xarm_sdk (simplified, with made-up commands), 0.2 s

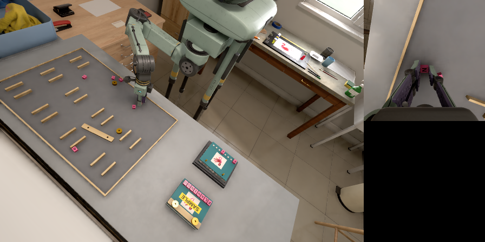R 515 -85 809, 0 0 -100, 91 41 0, 18. Base. Camera 990 278 1554, -58 -14 -80, -56 79 26
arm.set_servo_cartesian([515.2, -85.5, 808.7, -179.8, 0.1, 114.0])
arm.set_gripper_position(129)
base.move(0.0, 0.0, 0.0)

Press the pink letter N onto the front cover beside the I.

arm.set_gripper_position(2)
base.move(-0.2, -0.2, 0.0)
